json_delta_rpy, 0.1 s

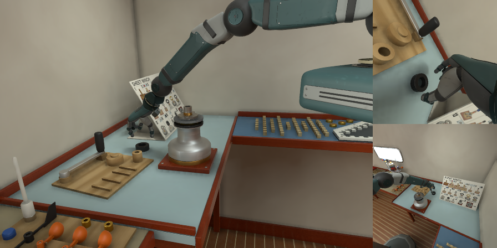R 714 377 66, 21 -18 -96, 64 77 0, 47, tips 15 5 124, 15 89 126, 6 44 75. Base. Camera -232 660 408, 85 -44 -30, -47 -88 -4

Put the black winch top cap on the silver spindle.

{}
